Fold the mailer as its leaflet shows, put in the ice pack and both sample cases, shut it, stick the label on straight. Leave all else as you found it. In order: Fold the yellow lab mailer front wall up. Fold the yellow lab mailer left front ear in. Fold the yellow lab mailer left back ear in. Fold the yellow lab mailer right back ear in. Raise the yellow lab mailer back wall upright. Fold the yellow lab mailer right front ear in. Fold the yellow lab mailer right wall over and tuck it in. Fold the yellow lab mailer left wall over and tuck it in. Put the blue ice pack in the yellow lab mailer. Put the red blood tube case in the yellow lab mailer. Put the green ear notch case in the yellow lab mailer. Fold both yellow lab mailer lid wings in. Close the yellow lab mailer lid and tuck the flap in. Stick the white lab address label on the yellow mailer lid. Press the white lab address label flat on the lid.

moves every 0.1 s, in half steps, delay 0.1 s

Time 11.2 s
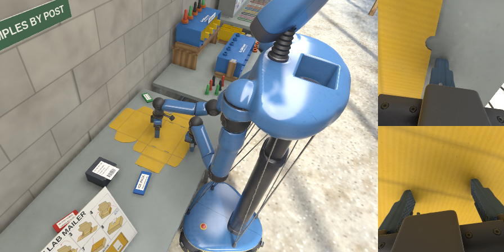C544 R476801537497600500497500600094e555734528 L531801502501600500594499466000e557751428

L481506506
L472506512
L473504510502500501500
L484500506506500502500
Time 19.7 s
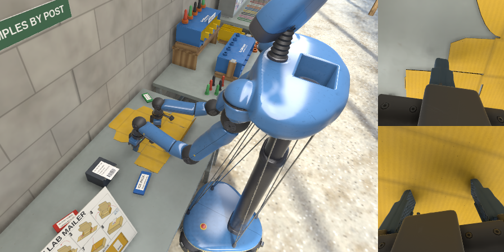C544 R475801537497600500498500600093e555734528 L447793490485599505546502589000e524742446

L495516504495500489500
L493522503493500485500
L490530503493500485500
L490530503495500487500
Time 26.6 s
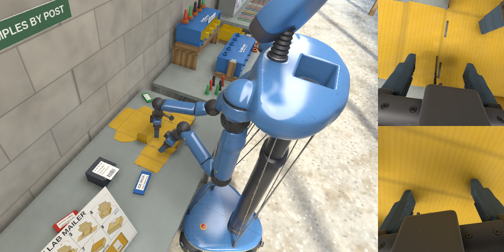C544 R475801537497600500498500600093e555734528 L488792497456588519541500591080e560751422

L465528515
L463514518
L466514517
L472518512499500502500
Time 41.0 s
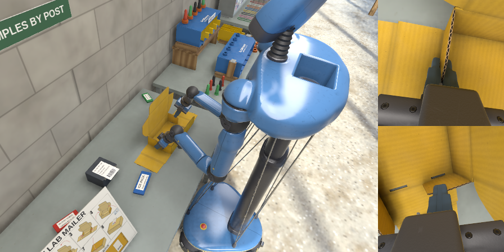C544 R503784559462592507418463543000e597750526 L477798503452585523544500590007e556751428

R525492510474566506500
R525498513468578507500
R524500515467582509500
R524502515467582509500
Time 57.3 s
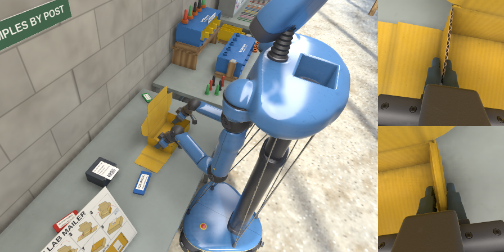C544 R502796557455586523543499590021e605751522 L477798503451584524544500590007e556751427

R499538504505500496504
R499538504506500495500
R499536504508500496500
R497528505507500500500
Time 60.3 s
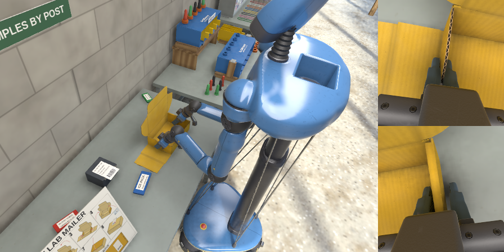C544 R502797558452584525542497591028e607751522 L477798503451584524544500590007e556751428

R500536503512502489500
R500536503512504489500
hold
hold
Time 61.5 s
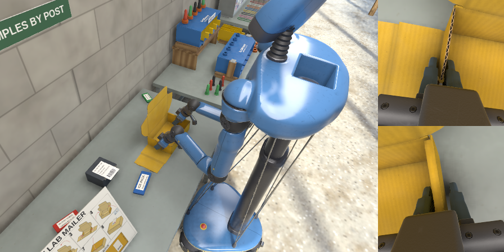C544 R503798558456587521543500590027e605751522 L477798502451584523543500590022e556751427

R499508502502500501497 L521454488500500500500
L522426476499500492500
R499508502502500501497 L514414463500500483497
L486436444497500473500
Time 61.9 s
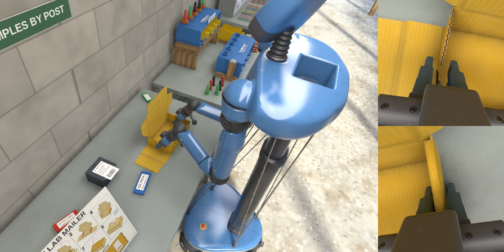C544 R502798558455587521543500590022e605751522 L481788499453585523543499590027e558751425

R499508502500500500497 L453472428494500467500
L432504416490502469500
R499508502500500503497 L424528410487502476497
L426546411483506483500
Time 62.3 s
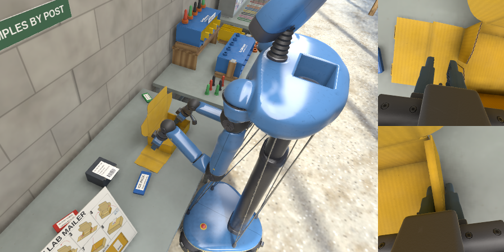C544 R503798558456587521543500590017e605751523 L474780484472594521543493590024e552751430

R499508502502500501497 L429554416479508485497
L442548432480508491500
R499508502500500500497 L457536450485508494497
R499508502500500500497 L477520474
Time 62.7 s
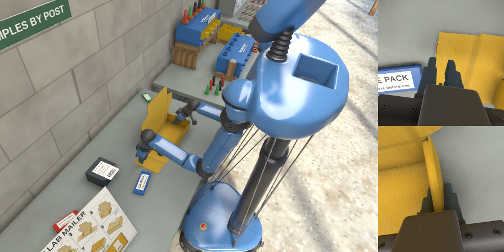C544 R502798558455587521543500590014e605751522 L459790467484598509547499588018e541749433

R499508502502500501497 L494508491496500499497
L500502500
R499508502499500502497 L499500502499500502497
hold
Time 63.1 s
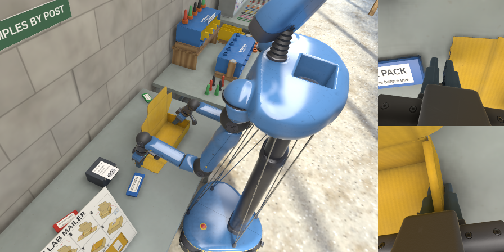C544 R502798558455587522543500590014e605751522 L457793463486599506549502587012e539749433

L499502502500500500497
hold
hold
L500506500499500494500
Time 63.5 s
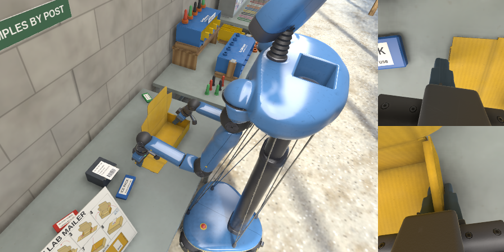C544 R502798558455587521543501590014e605751522 L456793463485599505549502587000e539749433

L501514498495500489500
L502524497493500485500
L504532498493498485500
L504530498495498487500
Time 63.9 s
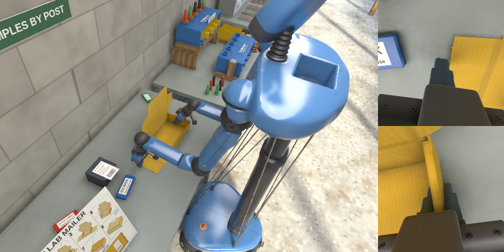C544 R502798558455587521543501590014e605751522 L457796463492600503549501587000e536748434

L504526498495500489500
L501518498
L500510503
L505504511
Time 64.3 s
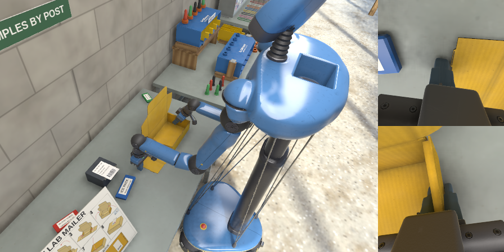C544 R502798558455587521543501590014e605751522 L458801462500600500549501587000e533747435

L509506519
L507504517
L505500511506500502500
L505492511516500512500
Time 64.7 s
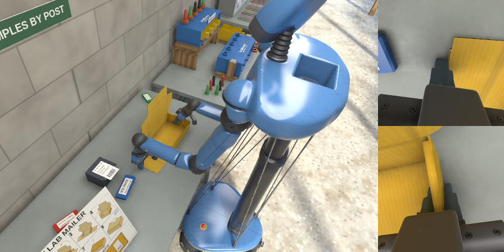C544 R502798558455587521543500590014e605751522 L458801464499600499548502587000e533747436

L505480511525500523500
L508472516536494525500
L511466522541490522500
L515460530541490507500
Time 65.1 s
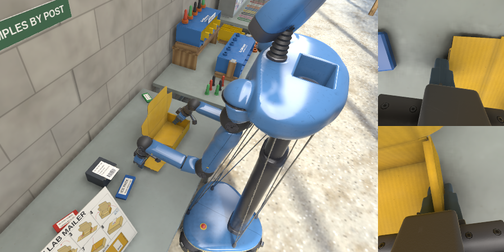C544 R503798558455587521543500590014e605751523 L459798465485598515546494588000e543749431

L520456538539492493528
L524460549538496485500
L527472556533500484500
L520502541523500492500
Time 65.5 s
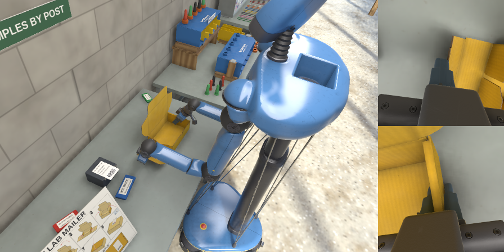C544 R503798558455587521543500590014e605751523 L462788472483590540540469586000e548750429

L512532521510500500500
L505546506499500504500
R498508499 L500544500495498507500
L500522500498496510500
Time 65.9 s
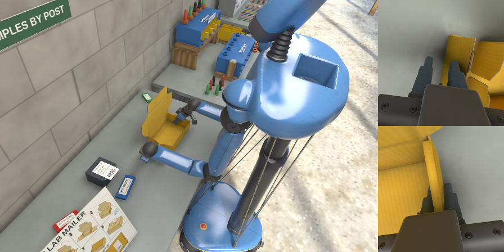C544 R503798558455587521543500590014e605751523 L465792478484586548539461583028e550750428

L504498505501496513500
L507476515504496512500
L511464520505496511500
L513460526508496510500
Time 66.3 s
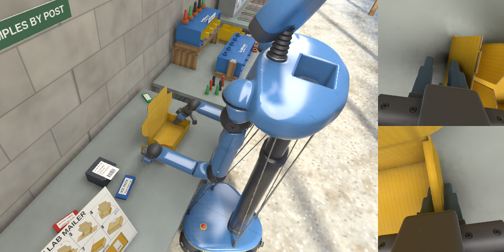C544 R503798558455587521543500590014e605751522 L465793478476584548539464584027e555751427

L516462533509496509500
L518464540507496505500
L521470547507498500500
L523478551
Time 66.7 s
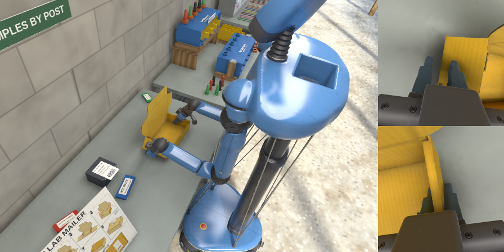C544 R503798558455587521542500591014e605751523 L468784485469580550539462584028e560751425

L523486551504502498500
L521494549
L521500547
L520506541493500503497
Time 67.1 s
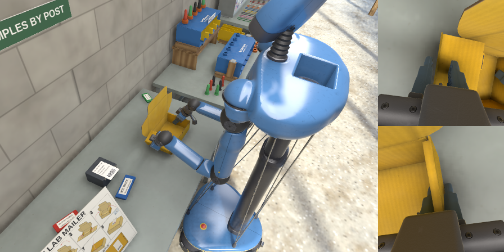C544 R503798558455587521543500591014e605751523 L473780495470579553539459583028e559751425

L516512536485500507500
L513514526481500509500
L507510517480500508500
L505508511481500506500
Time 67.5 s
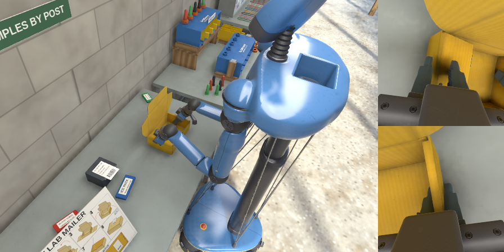C544 R503798558455587521543500590014e605751523 L477781503466581547540468586028e557751426

L503506507484500506500
hold
hold
hold
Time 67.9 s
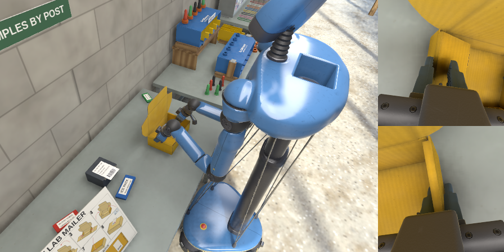C544 R503798558455587521543500590014e605751522 L478781504462585538541479589026e555751428

L500516503490502503500
L500528503483502507500
L500538503481500509500
L500540500483500507500
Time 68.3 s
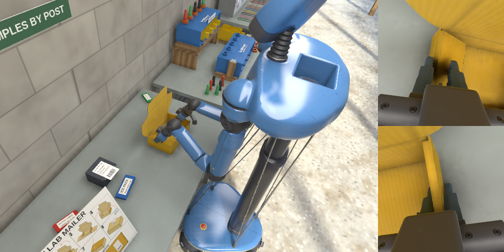C544 R503798558455587521543500590014e605751523 L478783504460586533542486590026e555751429

L498540499484500506500
L498538499487500505495
L498540499
L497540498497500500494
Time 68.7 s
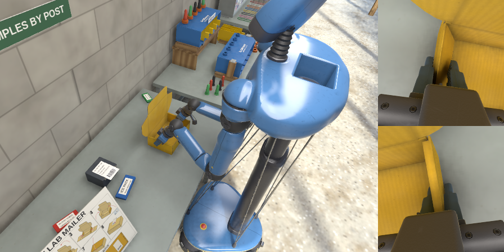C544 R503798558455587521543500590014e605751522 L478791504455586522542499591026e554751430

L496544495
R497508500502502501500 L496544492496500499500
L496540495494500501496
L497538493493500503503
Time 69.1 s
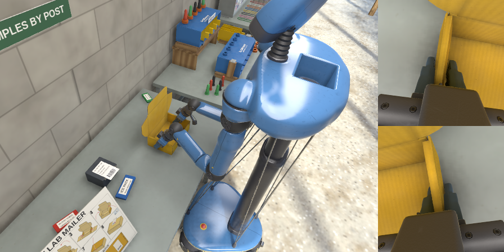C544 R503798558455587521543500590014e605751522 L477797503454586521542500591022e554751430

L498536496492500504500
L498534496489500505500
R497508500500500500497
L496524499500500507494
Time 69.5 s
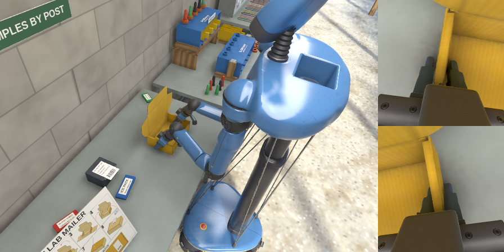C544 R503798558455587522543500590014e605751523 L477798503454588516542506590025e553750431

L496510499508500503500
L496498499513500499500
L494496498510498502500
L494500498505500503494
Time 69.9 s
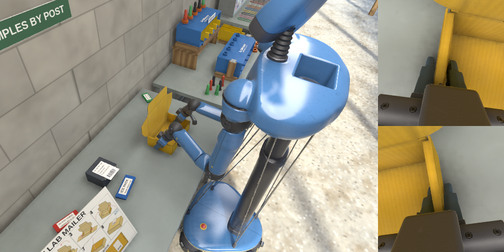C544 R503798558455587521543500590014e605751522 L477797503457588519542501591021e554751430

L496502499502502504500
L497502500502502504494
hold
L499504502500502503495
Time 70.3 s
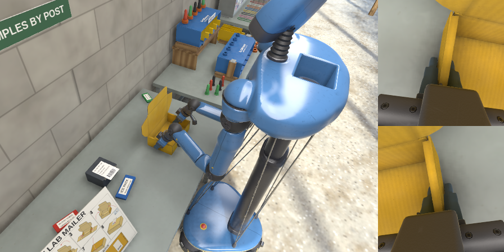C544 R503798558455587521543500590014e605751522 L477797502456587521542499591014e554751429

hold
hold
L498514503502500504508
L498522503503500507500
L495526504504500508500
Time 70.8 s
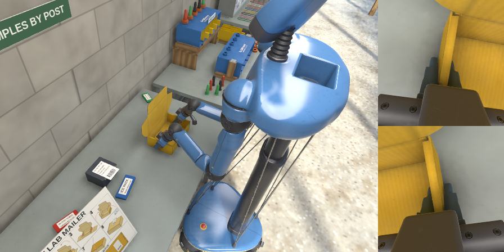C544 R503798558455587521543500590014e605751522 L477797502455587521542500591013e554751430

L495526504506502509500
L493524503506502512508
L492522504507502515500
hold
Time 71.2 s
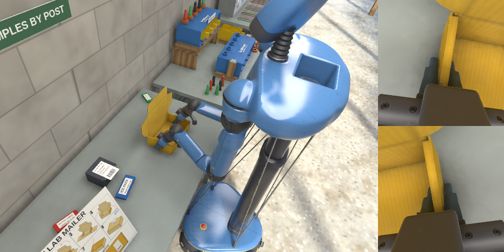C544 R503798558455587521543500590014e605751523 L476797503452585522542500591014e555751429

L494522505506502512500
L493522503504502512500
L496524502500502510514
L497526500497502508500
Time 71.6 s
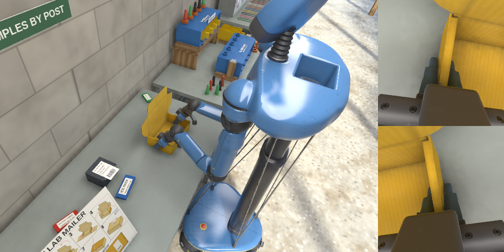C544 R503798558455587521543500590014e605751523 L476797503450584523542500591021e555751428

L497528500495500507500
L497530498491498506500
L498532496487498505500
L498534496484498506500
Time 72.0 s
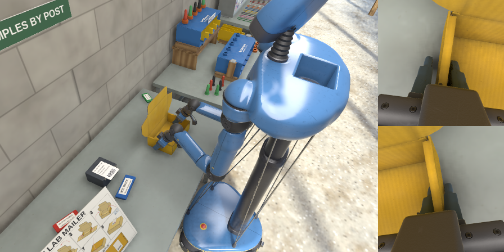C544 R503798558455587521543500590014e605751523 L476798502452586519544505590028e555751429

L498534496485496507500
L498534499490496507500
L497532500
hold
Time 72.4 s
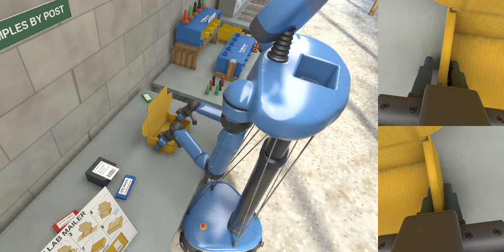C544 R503798558455587521543500590014e605751523 L477798501453588512545511589028e553750432

hold
R497504500499500502505 L498512506513494502491
R497498500499500502526 L499494509524494497512
R497492500 L497486505517494500500
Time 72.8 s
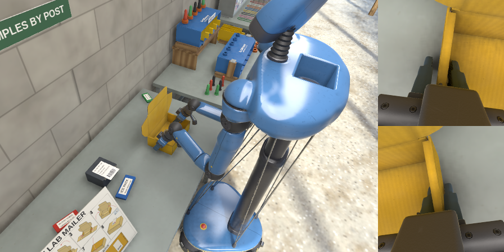C544 R503798558455587521543500590014e605751523 L477798502457588517544504590028e553751431

R498486499502500501500 L496484502
R501488498 L498488499
hold
L500500500500500503500
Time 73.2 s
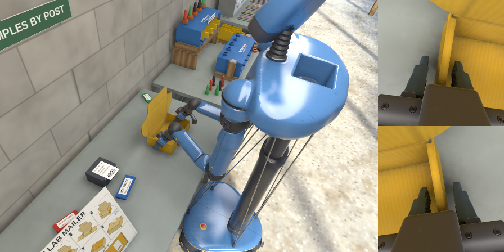C544 R502795558455587521543500590040e605751522 L477796503456587521542500591040e554751430

R499502502
L500500500
hold
hold
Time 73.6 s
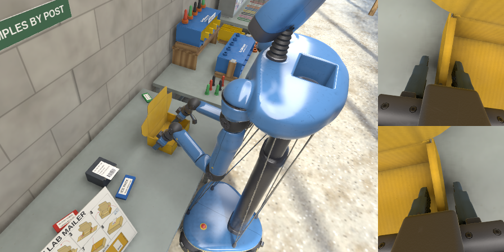C544 R502796558455587521543500590040e605751522 L477796503455587521542500591040e555751429

hold
L501500498
R503500500 L502498497
hold
